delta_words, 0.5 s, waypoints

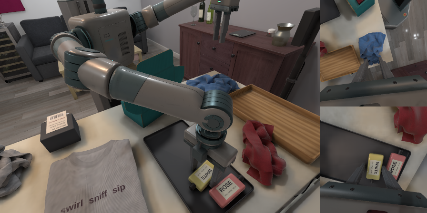R 99 484 258, 1 100 0, 64 0 -77, 64. L 262 244 795, 0 100 0, -33 0 94, 40. Base. Camera 504, -5 62 78, 100 7 0

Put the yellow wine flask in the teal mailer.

R right 1 up 1 close 7 L right 0 B500500500
